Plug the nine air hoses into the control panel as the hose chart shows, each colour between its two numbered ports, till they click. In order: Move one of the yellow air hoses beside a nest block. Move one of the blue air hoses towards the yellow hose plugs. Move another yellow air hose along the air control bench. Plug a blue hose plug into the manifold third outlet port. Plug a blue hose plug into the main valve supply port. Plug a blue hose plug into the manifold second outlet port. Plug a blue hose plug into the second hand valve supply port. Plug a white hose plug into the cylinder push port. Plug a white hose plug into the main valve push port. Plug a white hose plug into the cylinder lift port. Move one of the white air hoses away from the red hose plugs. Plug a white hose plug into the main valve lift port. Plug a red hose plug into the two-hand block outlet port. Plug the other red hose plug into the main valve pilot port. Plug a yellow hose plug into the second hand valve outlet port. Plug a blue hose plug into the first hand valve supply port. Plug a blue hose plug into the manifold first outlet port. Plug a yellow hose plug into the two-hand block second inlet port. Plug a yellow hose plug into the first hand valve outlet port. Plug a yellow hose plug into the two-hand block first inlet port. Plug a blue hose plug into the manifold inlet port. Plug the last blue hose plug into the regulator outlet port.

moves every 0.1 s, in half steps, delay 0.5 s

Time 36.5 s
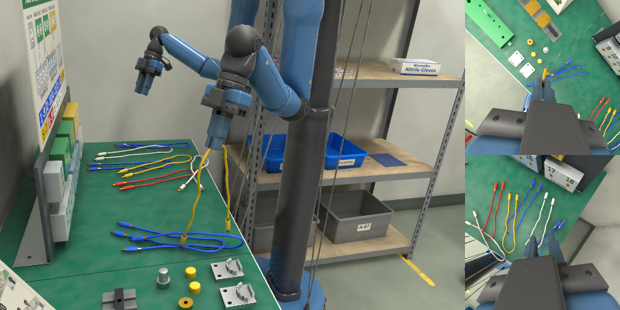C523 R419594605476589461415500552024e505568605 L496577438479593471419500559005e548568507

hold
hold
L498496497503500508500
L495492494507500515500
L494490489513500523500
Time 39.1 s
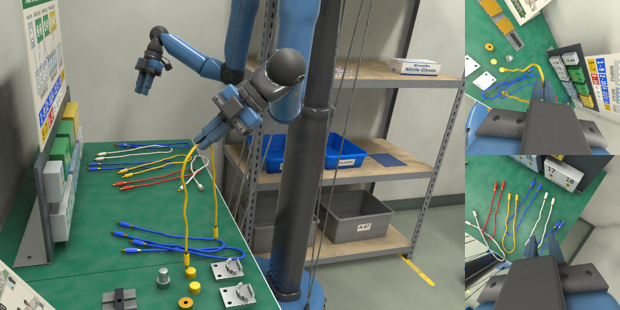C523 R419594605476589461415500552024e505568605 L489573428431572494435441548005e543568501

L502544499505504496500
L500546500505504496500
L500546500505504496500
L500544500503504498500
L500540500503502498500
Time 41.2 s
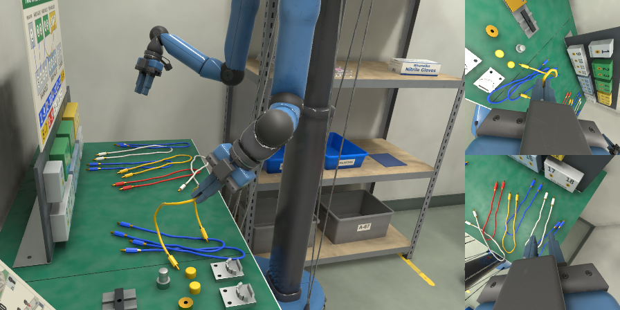C523 R419594605476589461415500552024e505568605 L489604428436577506435442548005e543568502

hold
hold
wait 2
L497490502496500495500
L495480507491500489500
L492470509485500481500
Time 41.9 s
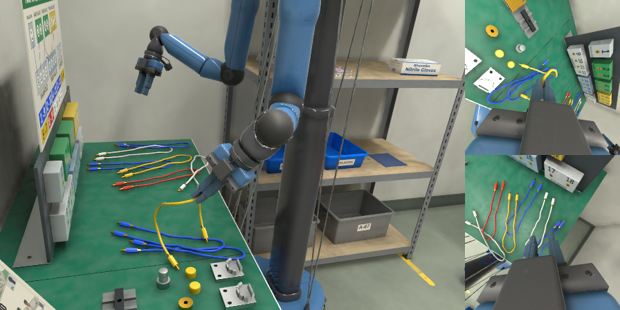C523 R419594605476589461415500552024e505568605 L489604428436577506435442548005e543568502

L489462512479500476500
L487456513474500474500
L489456512476500476500
L487456510476500476500
L487458510476500476500
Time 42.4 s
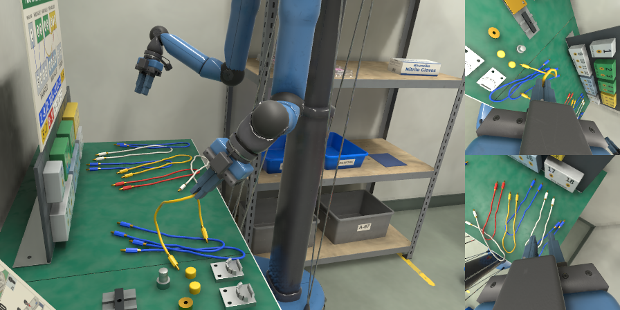C523 R419594605476589461415500552024e505568605 L489601429441581502431448551005e544568503

L487458510476500476500
L486458511476502476500
L485458517476502476500
L484460525474504477500
L480462539472506481500
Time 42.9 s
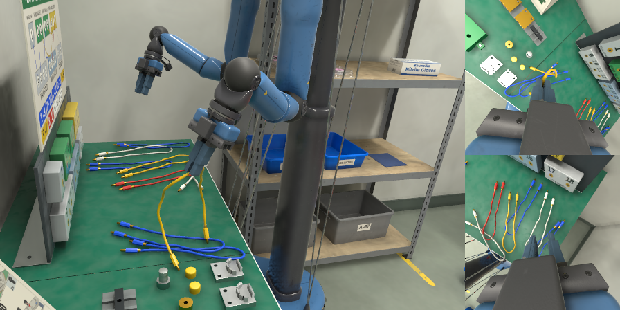C523 R419594605476589461415500552024e505568605 L485589432462591482422479559005e546568505

L477464554472510484500
L475470571473514488500
L472474584474518493500
L471480589473518496500
L471482592476518499500
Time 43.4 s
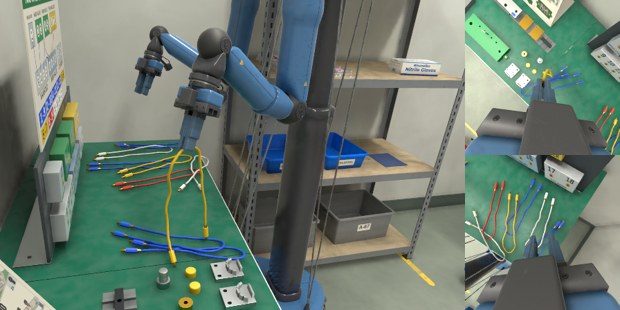C523 R419594605476589461415500552024e505568605 L481578437481590460423512562005e545568502

L472488596484520502500
L473492598489520506500
L479496599496518511500
L481500602503516513500
L484504605508516517500
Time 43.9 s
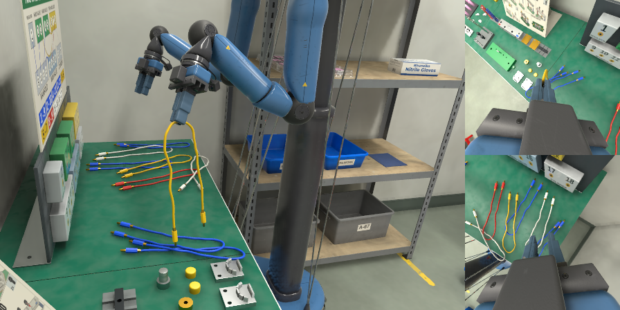C523 R419594605476589461415500552024e505568605 L474570459481577439433536566005e551568501

L486506601511514517500
L491506581510510513500
L492504557507508509500
L494504531
hold
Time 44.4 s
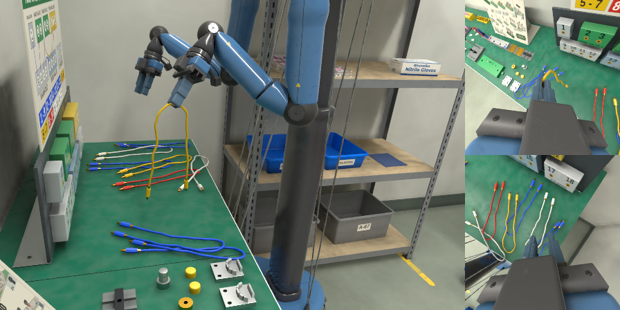C523 R419594605476589461415500552024e505568605 L467568486464570439442534574005e552568496

hold
hold
hold
hold
hold
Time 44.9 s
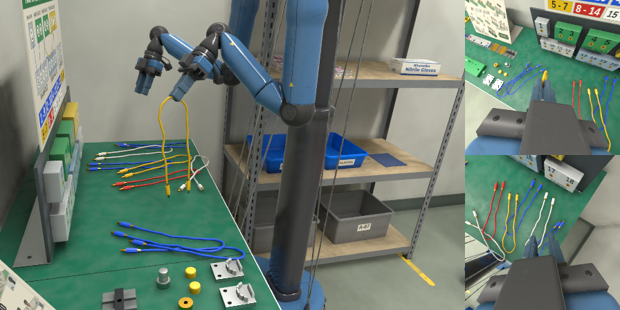C523 R419594605476589461415500552024e505568605 L465569503453570446444524579005e550568495

hold
hold
hold
hold
hold
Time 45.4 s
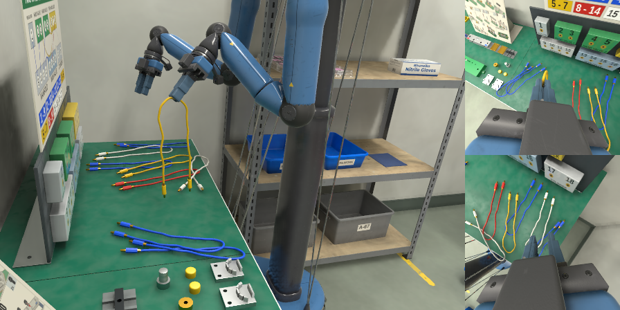C523 R419594605476589461415500552024e505568605 L465569503453570446444524580005e550568495

hold
hold
hold
hold
hold
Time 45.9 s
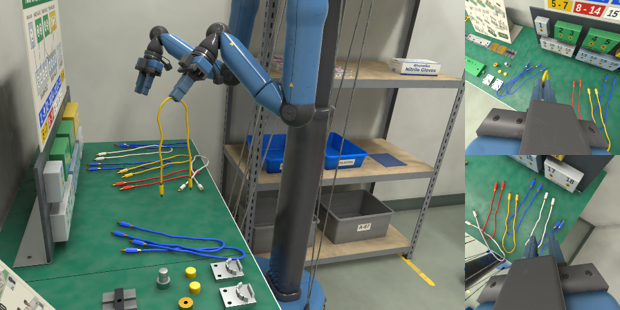C523 R419594605476589461415500552024e505568605 L465569503453570446444524580005e550568495

hold
hold
hold
hold
hold
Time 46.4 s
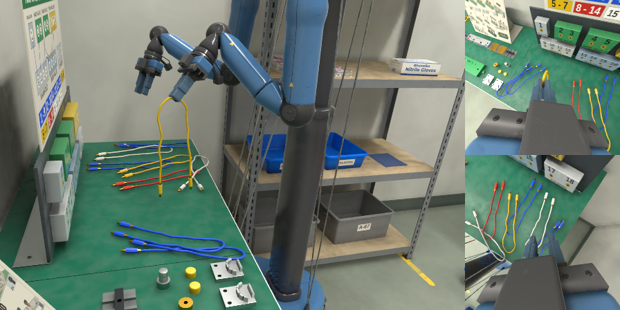C523 R419594605476589461415500552024e505568605 L465569503453570446444524580005e550568495

hold
L515512509507502499500
L531526519516502498500
L543538525523502494500
L550548521527502492500
L552556495526502484500
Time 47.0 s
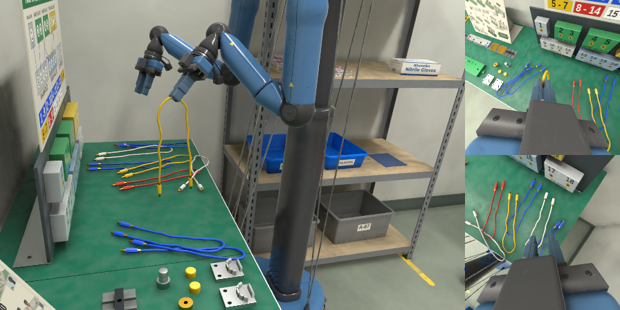C523 R419594605476589461415500552024e505568605 L465569503453570446444524580005e550568495

L549560461524500476500
L542562441522496470500
L539562433521494468500
L538562432520494471500
L536562433521494475500
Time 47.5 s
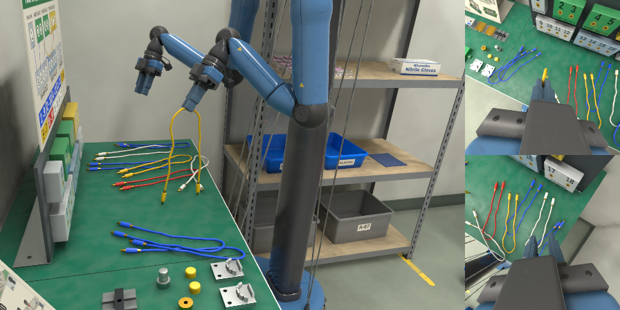C523 R419594605476589461415500552024e505568605 L475579507456581460447513584005e557567489

L533562433521492475500
L532560431521492475500
L532560431523492477500
L531562432522492480500
L529562434520494484500
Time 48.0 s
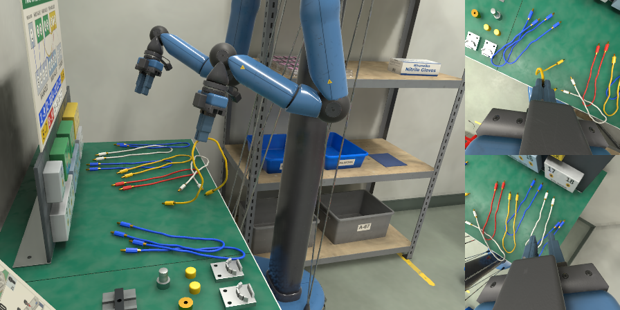C523 R419594605476589461415500552024e505568605 L487596490482596479447509584005e573563496

L529562436517494486500
L530562441515496490500
L530560445512498493500
L529560446510498497500
L527562448509498498500
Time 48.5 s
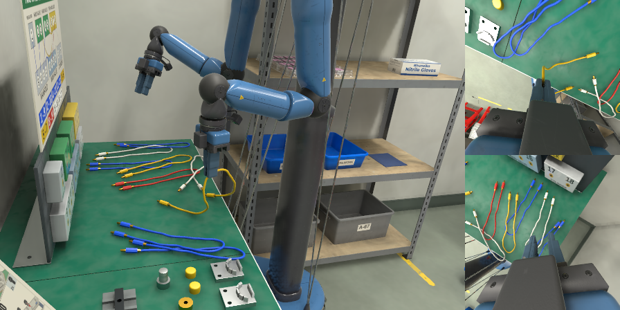C523 R419594605476589461415500552024e505568605 L496614472503600501442501581005e564565511

L527562448509498498500
L526560449509498498500
L522552457507500499500
L518538468506500501500
L511518481
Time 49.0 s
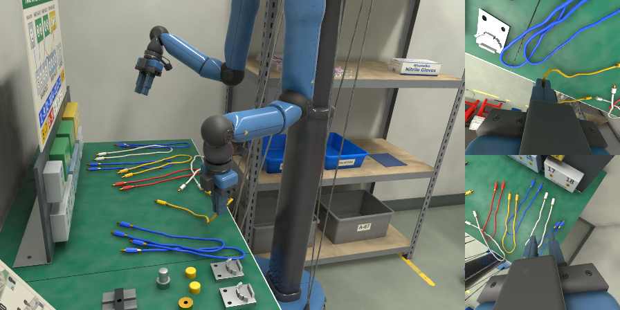C523 R419594605476589461415500552024e505568605 L504631457508598516439492579005e551568509

L503504495
L501500502
hold
hold
hold
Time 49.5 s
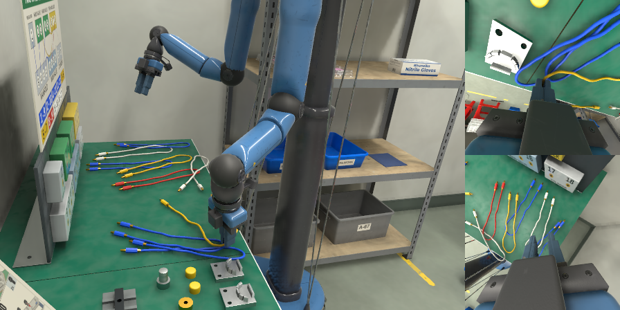C523 R419594605476589461415500552024e505568605 L509645446507597524438485577005e543568500

R510508500503506498500 L500500500500500500519
R522518503508512494503 L500496500
R538530506514518492500 L500478500
R549540507517524489500 L497460500498502501500
R553544506517526486500 L484452500494512505500
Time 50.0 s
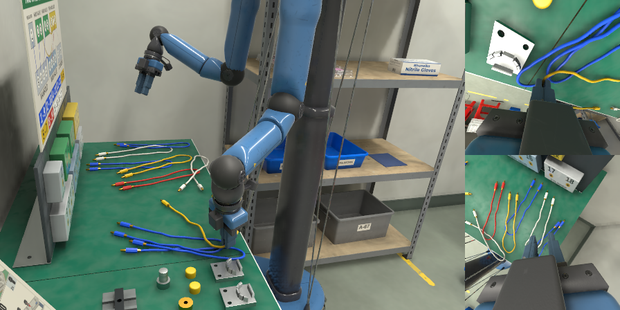C523 R419594605476589461415500552024e505568605 L510645446508597524438486577005e543568499

R553544506516526485500 L471454502489522509500
R552544507516526485500 L464466503489526512500
R550544509515526483503 L460478501488528514500
R552544507513526482500 L458482502488530517500
R552544507512526483500 L460482504490530516500
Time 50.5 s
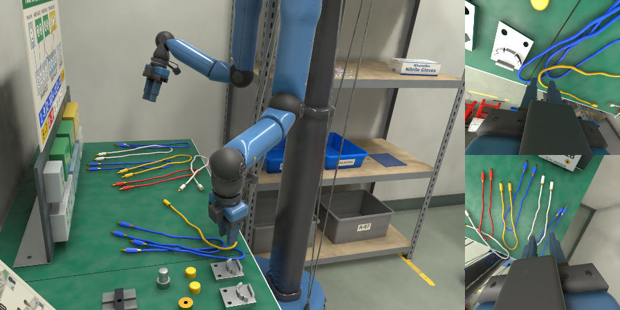C523 R428602606478594475424500565027e514568603 L509639445507597522440486578024e543568500

R552544507512526483500 L461482503491528517500
R552542507511526481503 L460482501491528517500
R553542506509526480500 L460482501494530518500
R551542506509526480500 L460482501494530518500
R542538505508522481500 L461482503495530519500
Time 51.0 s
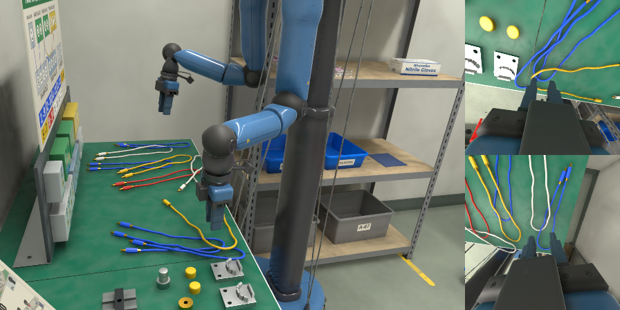C523 R442614608490599493443500582030e526567601 L498631446499599510464490593024e546568504

R534530504506518485500 L461482503495528519500
R521518504 L463482501497528518500
R508510501500504497500 L460482501498530520500
L462482500499530521500
L463482501501530520500
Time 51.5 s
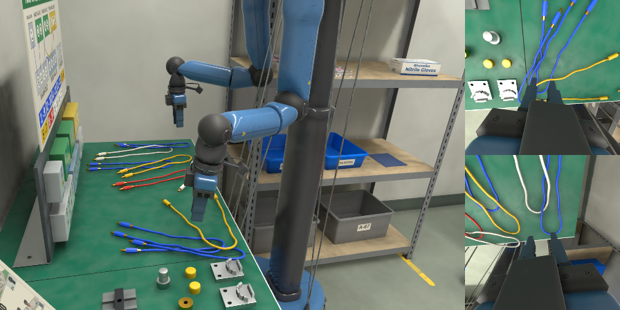C523 R456626610508600503465500594033e531566601 L487626447484599505493494600024e547568505

L461482503502530519500
R500500500 L463484501502528519500
L470486501501522514500
L481490502502516509500
L490494500502508506500
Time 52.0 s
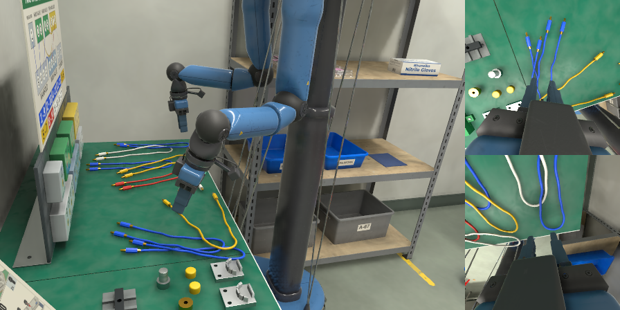C523 R460630610513599504472500596033e532566601 L477621447468594510522497598024e546568504

hold
L500500500500500500500
hold
R500502500500500500486
R497514500
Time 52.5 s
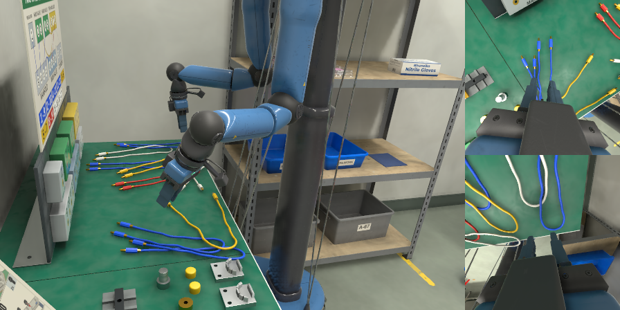C523 R460630610513599504471500596033e532566601 L469618447459589519542500591024e542568499

R493532498
R488556497
R485570497
R492562499
R500546500
R504534502
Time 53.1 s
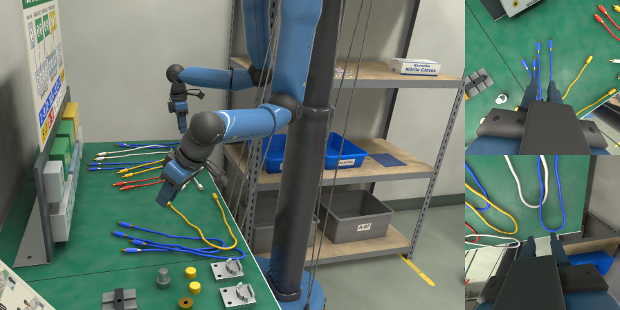C523 R460633610513599504471500596025e531566601 L469618447459589519543500590024e542568499

R507526502
R506514501
hold
hold
R500500500500500500481
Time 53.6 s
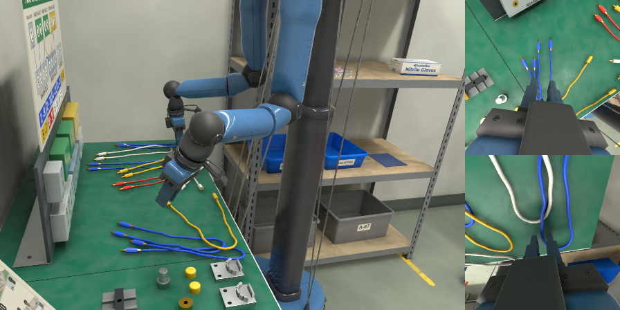C523 R458648610514599504471500596019e526567602 L468618447459589519543500590024e542568499

hold
hold
hold
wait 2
R500498500
R500492500
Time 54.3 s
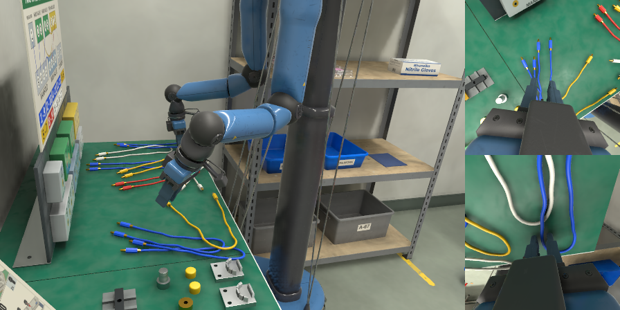C523 R459651610513599504471500596019e526567602 L468618447459589519543500590024e542568499

R500482500
R498464501501500502500
R500446503505500503500
R500422503508500507500
R498402501509498508500
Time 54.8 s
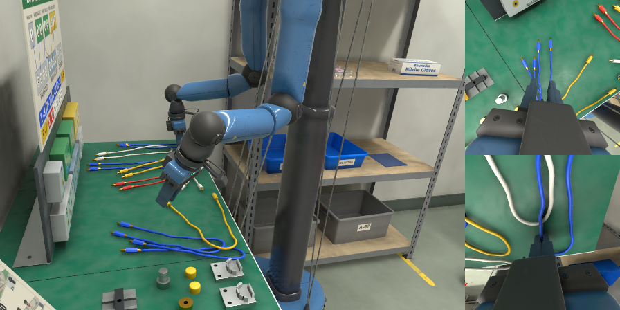C523 R459651610513599504471500596005e526567602 L468618447459589519543500590024e542568499

R493392501507498512500
R488390497502500516500
R478392495498500517500
R468394489492498519500
R460398486483498521500
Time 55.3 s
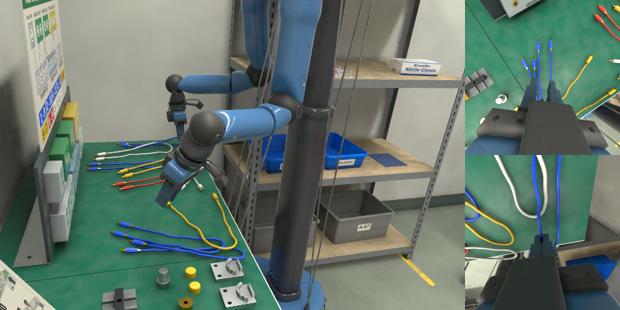C523 R458638611510599507472496596005e531566602 L468618447459589519543500590024e542568499

R454406483477498523500
R452416482475498523500
R452424482472500522500
R454428480469502522500
R454428480469502522500
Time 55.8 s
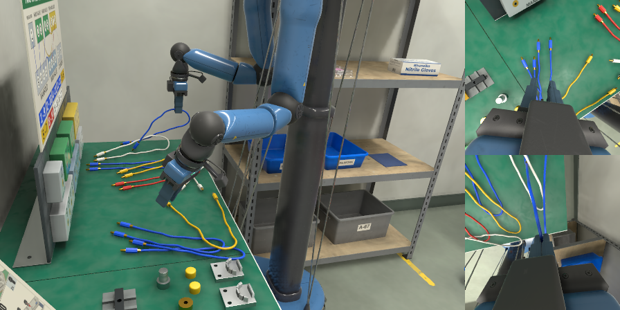C523 R454609609495600508472491595005e535565602 L469618447459589519543500590024e542568499

R451426480469504522500
R450426476469506522500
R451424465468506518500
R455424454467504511500
R467440449474502506500
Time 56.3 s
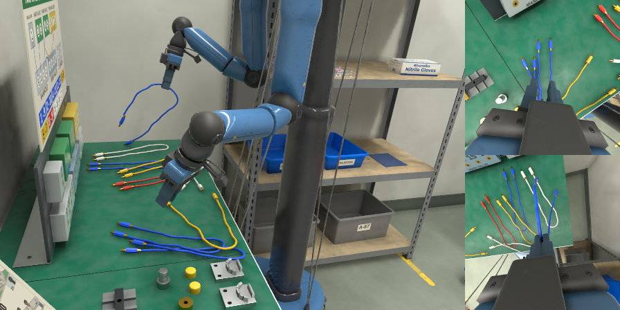C523 R441586604474595484472509595005e526567600 L468618447459589519543500590024e542568499

R481462454483502501500
R493482472490500500500
R498494491
hold
L501498502
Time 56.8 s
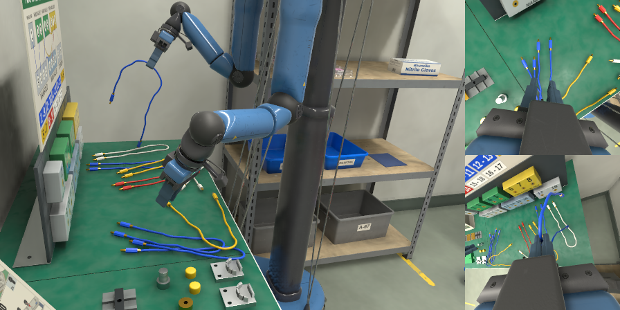C523 R428565596457581459473532591005e512568603 L469618447459589519543500590024e542568499

hold
hold
hold
hold
hold
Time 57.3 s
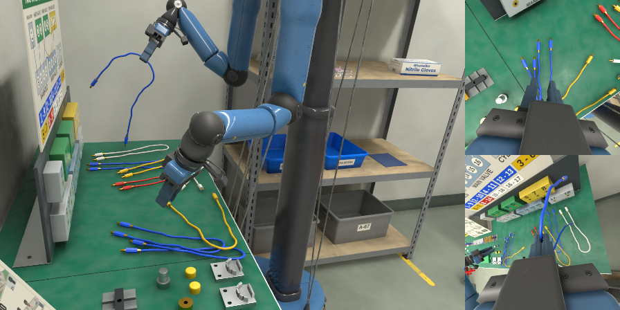C523 R425560589457577452473539588005e508568604 L469618447459589519543500590024e542568499

hold
hold
hold
hold
hold
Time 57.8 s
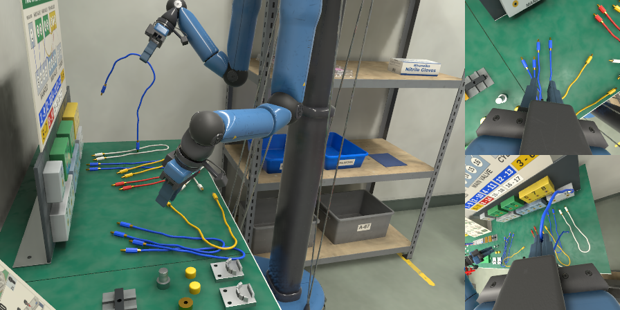C523 R425560589457577452473539588005e508568604 L469618448459589519543500590024e542568499

hold
hold
hold
hold
hold
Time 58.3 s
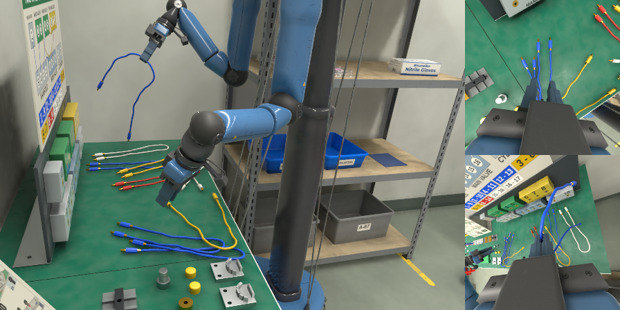C523 R425560589457577452473539588005e508568604 L469618448459589519543500590024e542568499

hold
hold
hold
hold
hold
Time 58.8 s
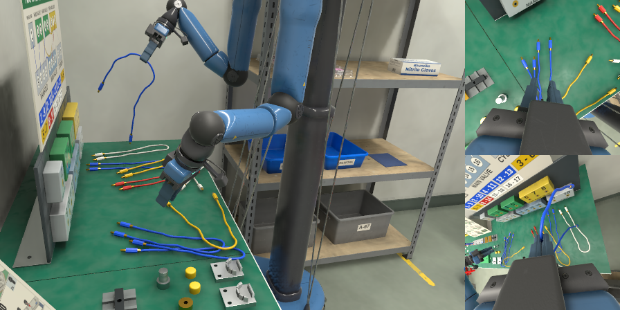C523 R425560589457577452473539588005e508568604 L469618448459589519543500590024e542568499

hold
hold
hold
hold
hold
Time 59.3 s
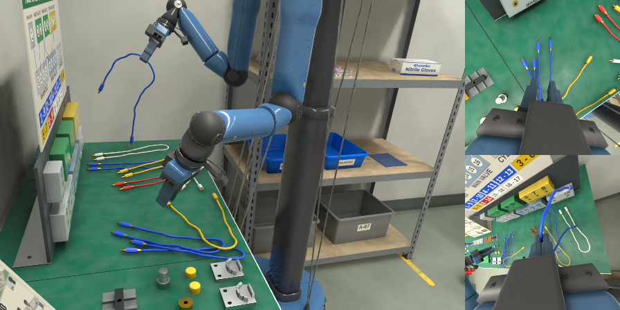C523 R425560589457577452473539588005e508568604 L469618448459589519543500590024e542568499

hold
hold
hold
hold
hold
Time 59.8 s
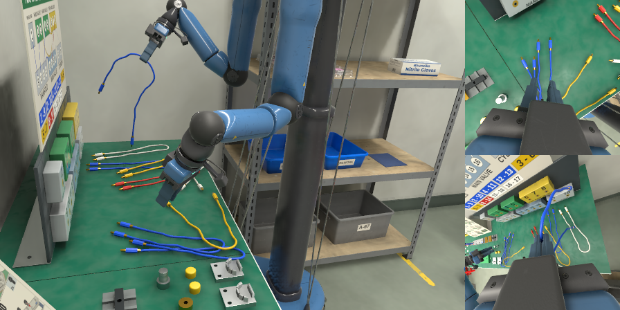C523 R425560589457577452473539588005e508568604 L469618448459589519543500590024e542568499

hold
hold
hold
hold
hold
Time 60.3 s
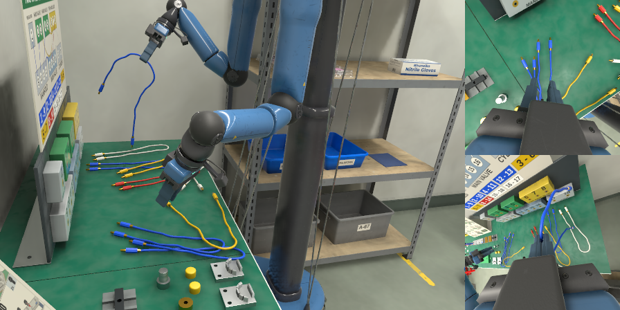C523 R425560589457577452473539588005e508568604 L469618448459589519543500590024e542568499

hold
hold
hold
R501496476495500497500
R505492448492500493500
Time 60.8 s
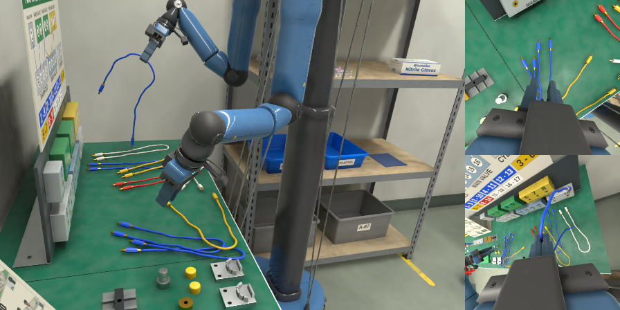C523 R425560589457577452473539588005e508568604 L469618448459589519543500590024e542568499

R506488421489498493500
R507484403489496493500
R508484394494496492500
R509488393501496494500
R511492394506496498500
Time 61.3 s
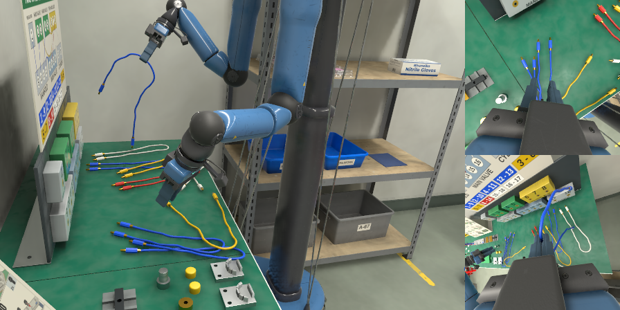C523 R425560587458576451474541587005e508568604 L469618448459589519543500590024e542568499

R509494396510498500500
R510496397510498500500
R512498396510498500500
R512502396510498500500
R512504396510496497500
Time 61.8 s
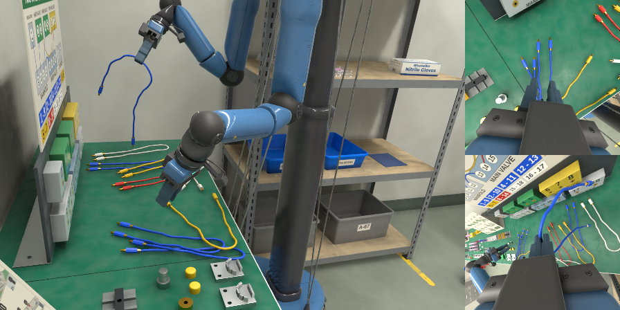C523 R427557561464577447475547585005e504568602 L469618448459589519543500591024e542568499

R513506395509496495500
R515508396511496494500
R518516404511494491500
R524528412513494490500
R535550434511492491500
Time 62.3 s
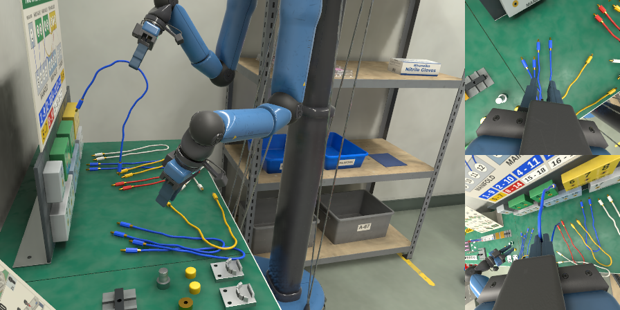C523 R430556533465582455474538589005e495566591 L469618448459589519543500591024e542568499

R543570461511488491500
R548580487508488491500
R551584503505488491500
R553586506503488490500
R552584502502490493500
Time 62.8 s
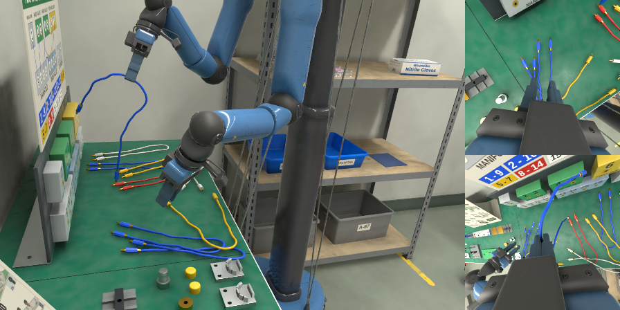C523 R435561505473589463472530591005e488560574 L468618447459589519543500591024e542568499

R553584499502490496500
R553584496500490497500
R553582496500492497500
R550580499500494497500
R548578500499494498500
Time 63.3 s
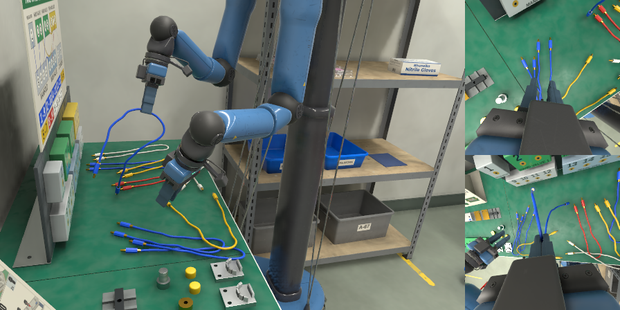C523 R448583501485593467465526590005e496564579 L469618448459589519543500590024e542568499

R547574501500494497500
R547572501502494496500
R547574501499494493500
R546576500500492490500
R544576501498492488500
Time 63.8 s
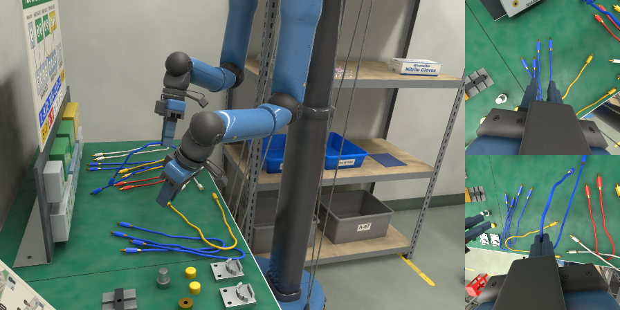C523 R462606500491594468458525587005e504567588 L469618447459589519543500590024e542568499

R545574502497494487500
R544572504497494487500
R538560503497494490500
R530546502497496492500
R517526502
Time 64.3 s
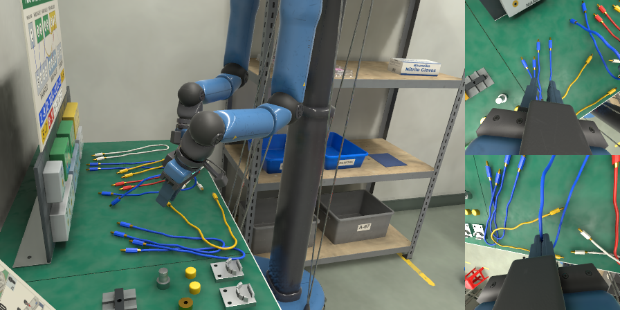C523 R475627500498595468454527585005e507568592 L469618448459589519543500590024e542568499

hold
hold
hold
hold
hold
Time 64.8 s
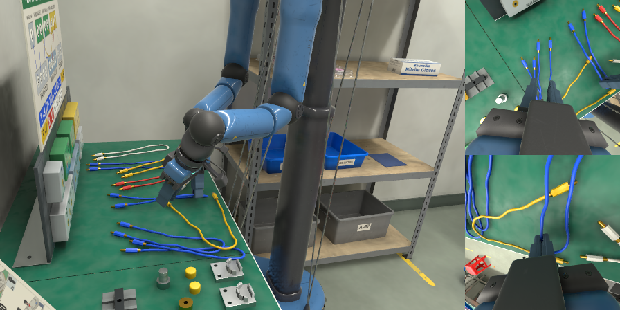C523 R486645500509594466453534582005e508568592 L469618448459589519543500590024e542568499

R500500500500500500519
hold
hold
hold
hold
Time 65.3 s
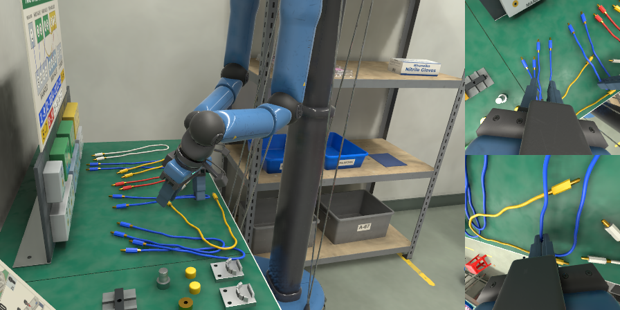C523 R486646500510594466453534581005e508568592 L469618448459589519543500590024e542568499

hold
R500496500
R500478500
R498458507
R489452534506500501500
R477456564512502498503
